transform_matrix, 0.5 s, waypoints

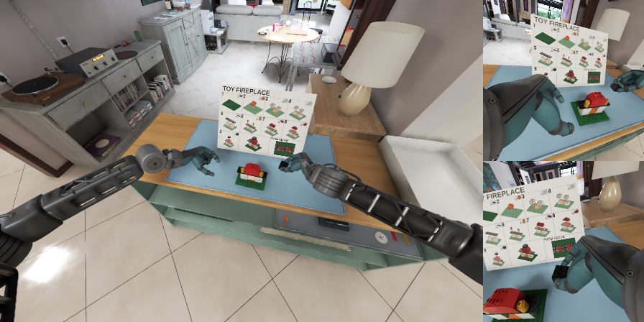R 660 -73 97, 21 64 -74, 95 -31 -1, 14, tips 15 25 124, 16 65 125, 7 44 65, -10 41 57. L 580 200 114, -3 -70 -72, -100 3 1, 32, tips 15 -14 124, 15 -79 125, 6 -43 74, -10 -40 66. Base. Camera 234 16 619, 61 13 -78, 21 -98 0
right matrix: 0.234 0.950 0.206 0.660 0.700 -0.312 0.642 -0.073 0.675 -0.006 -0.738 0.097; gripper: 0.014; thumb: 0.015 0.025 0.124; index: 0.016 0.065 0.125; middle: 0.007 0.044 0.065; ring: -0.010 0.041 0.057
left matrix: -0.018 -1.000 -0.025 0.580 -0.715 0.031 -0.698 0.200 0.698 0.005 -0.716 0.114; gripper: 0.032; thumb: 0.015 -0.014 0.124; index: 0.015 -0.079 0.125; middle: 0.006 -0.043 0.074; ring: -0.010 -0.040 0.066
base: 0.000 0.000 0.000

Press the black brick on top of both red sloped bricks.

right matrix: 0.072 0.996 0.053 0.630 0.734 -0.089 0.673 0.025 0.675 -0.010 -0.738 0.127; gripper: 0.000; thumb: 0.018 0.056 0.112; index: 0.021 0.036 0.112; middle: 0.007 0.044 0.063; ring: -0.010 0.042 0.056
left matrix: -0.018 -0.999 -0.028 0.577 -0.716 0.033 -0.698 0.206 0.698 0.008 -0.716 0.111; middle: 0.007 -0.043 0.074; ring: -0.010 -0.041 0.065
